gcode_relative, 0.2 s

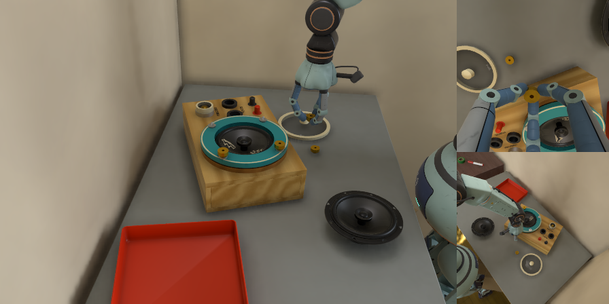R 384 -21 149, 0 0 -100, 42 91 0, 18, tips 0 -18 147, 14 9 146, -14 9 146. Base. Camera 318 918 688, 23 -78 -58, -96 -28 1

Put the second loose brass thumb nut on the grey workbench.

G91 G1 X-22.6 Y-5.8 Z-29.1 A0.2 B0.0 C-15.9 S3.3
